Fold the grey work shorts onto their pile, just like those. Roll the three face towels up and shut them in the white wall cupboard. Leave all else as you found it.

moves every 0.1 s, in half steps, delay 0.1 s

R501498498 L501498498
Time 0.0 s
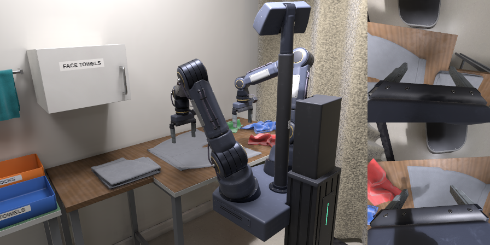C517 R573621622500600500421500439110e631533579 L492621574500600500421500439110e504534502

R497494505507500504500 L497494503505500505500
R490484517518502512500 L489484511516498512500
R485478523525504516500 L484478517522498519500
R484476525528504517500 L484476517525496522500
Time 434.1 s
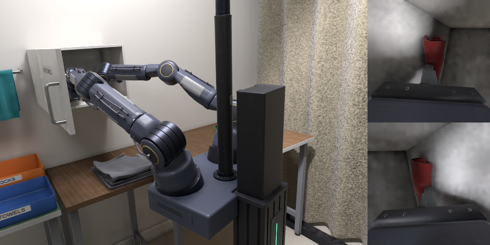C517 R377568622453556568532583454000e481539561 L349568603453556568468417546000e417540495

L501498502
hold
hold
R501498504 L499498502
R498500509 L495498505502500499500
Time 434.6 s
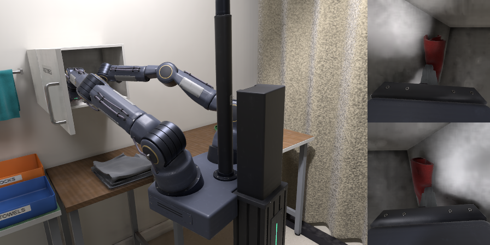C517 R376568622452555568531583454000e480540561 L349568603453556568468417546000e417542496

R497500511 L494500510
R496500509 L496498507
R499498504 L500498506
hold
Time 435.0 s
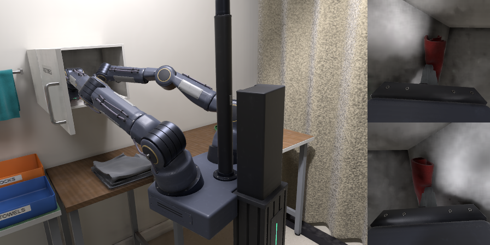C517 R375568625452555568531583454000e478544561 L347568605453556569468417546000e418545500

hold
hold
hold
R518490481499500498500 L518492481
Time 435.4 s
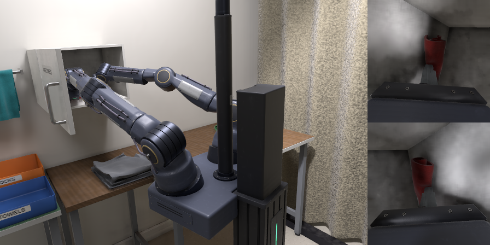C517 R375568625452555568531583454000e478544561 L347568605453556569468417546000e418545500

R531484463 L533484462
R541474452 L542474449501498502500
R539474454 L541472454
R537472459498500499500 L537472459498500499500
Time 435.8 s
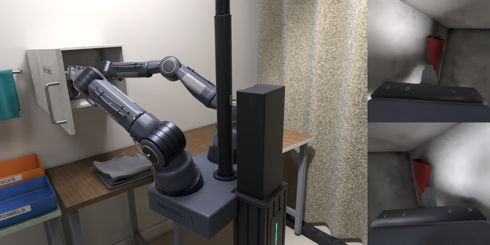C517 R381564617453555568532583455000e486530560 L354564597452555568468417545000e418532487

R535470461 L535470460
R535468460498500499500 L537470459498500499500
R536472457 L537472459498500499500
R540478456498502499500e531466494 L538476458e511470458
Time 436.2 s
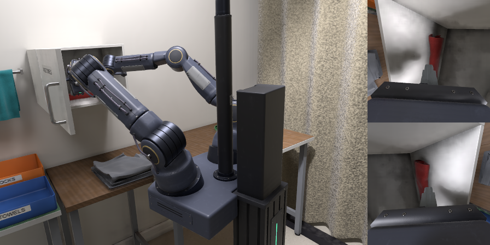C517 R388558609453557568533582453000e494521557 L360558589452557567467418546000e422522478

R540484456497502497500 L538484457498502499500
R540486456495500497500 L540488456497502497500
R540488456 L540488458495500497500
R541490454496500499500 L542490455495500497500
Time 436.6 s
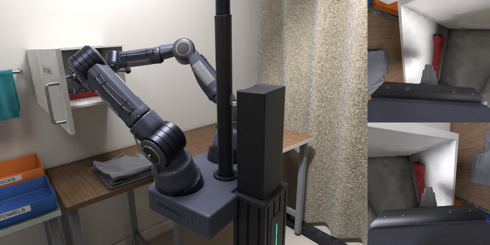C517 R396555600454559566534581452000e501514555 L368556580454559566466419548000e426516469

R542494455497502497500 L542492457
R541494454497502497500 L542496455498502499500
R540496458497502497500 L542496457495502497500
R528496474498500499500 L528498474
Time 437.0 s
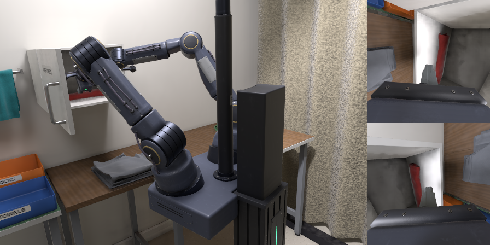C517 R404554590456561566534579450000e508508552 L376555571455561565466421550000e431510460

R512500491 L512498491
R502502499
hold
hold
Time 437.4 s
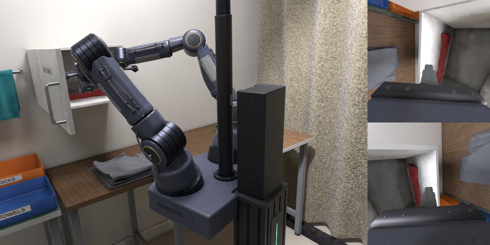C517 R405555589456562565535579449000e509508552 L377555570455562565465421551000e432510459

B499494500
B496483499
B493470497
B491459496
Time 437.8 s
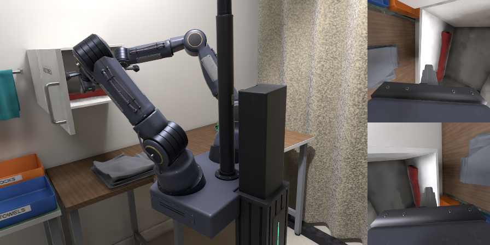C517 R410555593456562566535579449000e515508556 L382555574456562565465421551000e437510463

B489450495
B487442495
B486438494
B485433494
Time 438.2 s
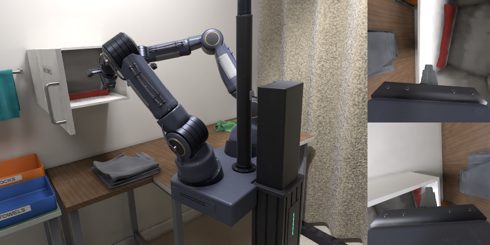C517 R432554608457562566534579449000e535508570 L403555589457562566466421552000e456510478

B485434494
B486436494
B487441495
B489449495
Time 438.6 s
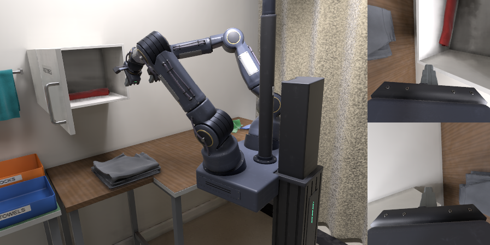C517 R457554626458562567533579448000e559508585 L428555608458562566467421552000e478510494

B490456496
B493468497
B495479498
B498491499
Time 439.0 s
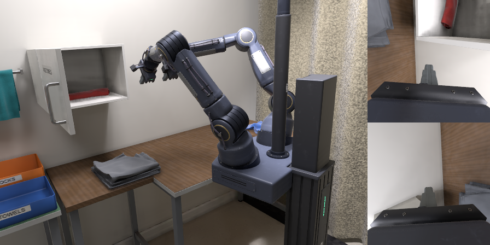C517 R470554635459562567532579448000e572508593 L442555617458562567468421553000e490510503

B501492496
B504486489
B506476481
B507466474
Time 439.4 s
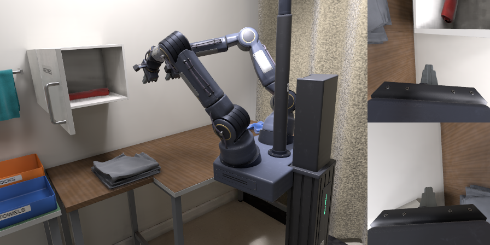C517 R475554642461562569531579447000e577508598 L446555625461562568469421553000e493510511

B509456467
B511448461
B512442456
B512437452
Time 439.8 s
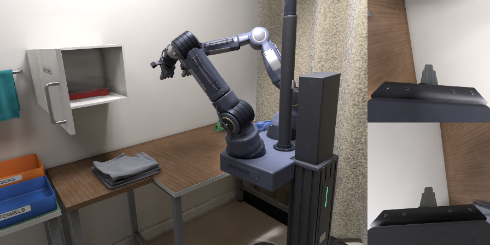C517 R502554672469562572525579444000e598508616 L471555658468562572475421556000e504510539

B512434449
B513429446
B513429447
B514429447
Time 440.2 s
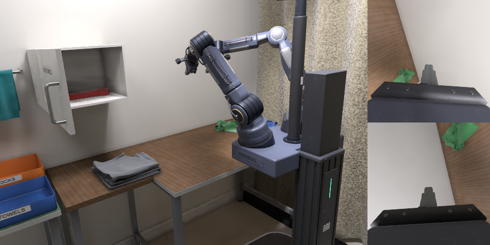C517 R543554705480562576516579441000e629508636 L510555696479562576484421560000e525510574

B513433449
B512436451
B511442455
B510449461
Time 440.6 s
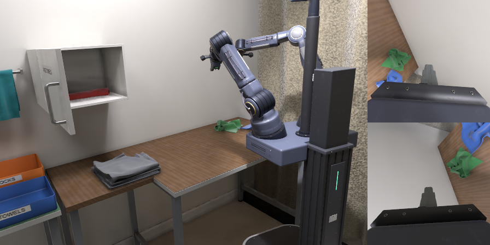C517 R585554731491562578508579439000e660508651 L551555727490562578492421561000e549510603

B509458468
B508466474
B506476481
B503486490
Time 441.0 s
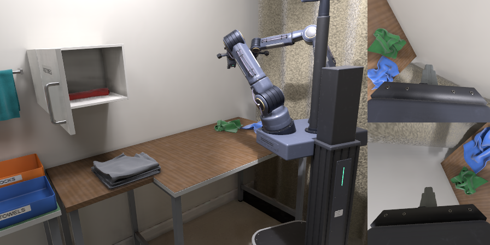C517 R610554743496562579503579438000e678508657 L576555742496562579497421562000e563510618

hold
hold
hold
hold
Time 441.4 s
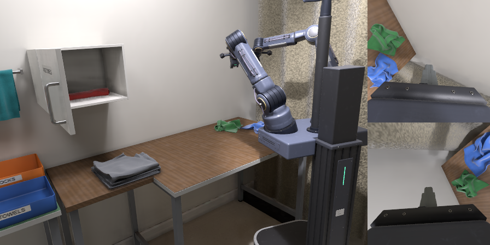C517 R611554744497562579503579438000e680508657 L577555742497562579497421562000e564510619

hold
hold
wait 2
R501508498e499510502 L501508498e499510502
R501524498e499526502 L501524498e499526502
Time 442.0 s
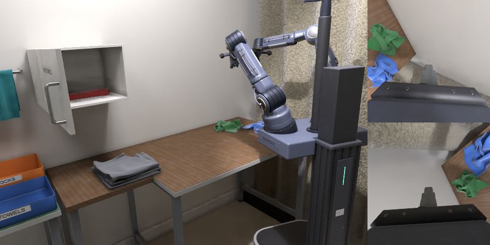C517 R611554744497562579503579438000e680508657 L577555742497562579497421562000e564510619

R502540499e499540502 L502540499e499540504
R502548499e499546502 L502548499e501546504
R504546499e498546501 L504546499e501546502
R503536497e500544500 L503536497e501544502
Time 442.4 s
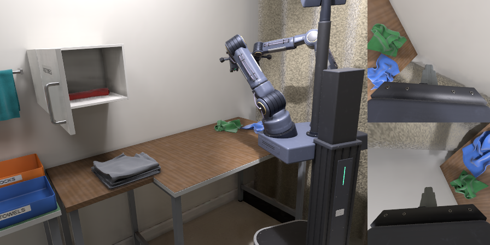C517 R611563744497562579503579438000e679517658 L577564742497562579497421562000e564519619

R501522498e500534500 L501520498e500534500
R501506498 L501504498
hold
hold
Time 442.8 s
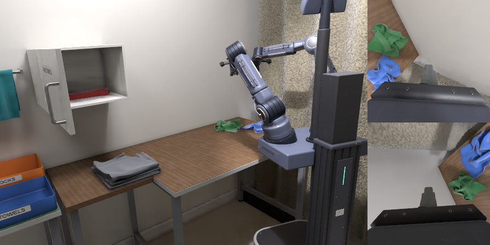C517 R611567744497562579503579438000e679521657 L577568742497562579497421561000e565523619

hold
R503502497498502501530 L501502498498500501530
R514512490492512502500 L496514495492504500500
R526524482485522506500 L492528492485506500500
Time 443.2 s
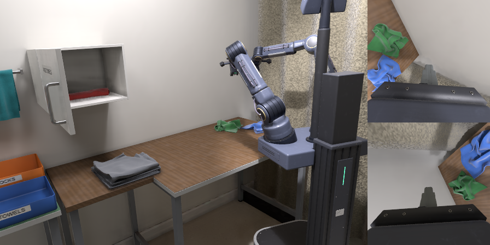C517 R611568744498562578502578438000e679521657 L577568742497562578498422562000e564523620

R531534477479528508500 L487540491482508501500
R529538478479530508500 L491540490480508501500
R527540478479530506500 L491542490480508501500
R525540479479528506500 L492540492480508501500
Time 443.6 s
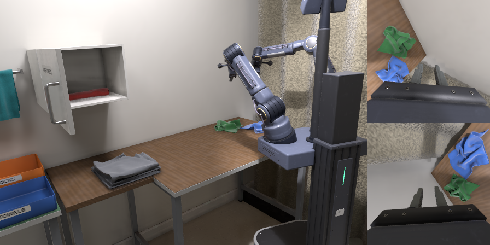C517 R617575740509573568485569429030e678522659 L575576740501572569502431572030e561526623

R525544479479528508500 L492544492480508501500
R523548477479530508500 L494544491480508501500
R519548478479530508500 L495546491480508501500
R515548479479528508500 L496546493480508501500
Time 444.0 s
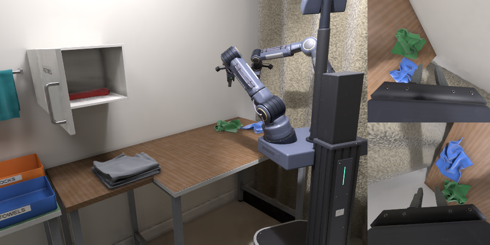C517 R621585735518583554466556424030e676525662 L573585739504582558507442581030e559531628

R516550481479528508500 L494548493480508501500
R514550482479528508500 L496548495482508503500
R510552485479530508500 L498548494482508503500
R508556485482530509500 L501550496480510503500
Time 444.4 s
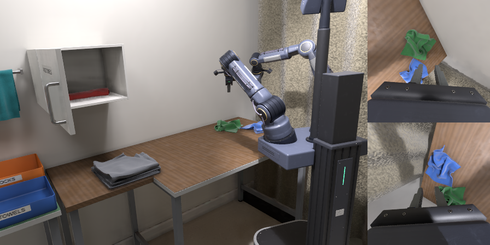C517 R624595732522590536448543426030e673529666 L572596738506589545512454588030e558536635

R505558488486532510500 L499552496482510503500
R503558489491532511500 L499552496485512504500
R499562488491534513500 L499554496485512506500
R496566486493532514500 L501554498485512506500
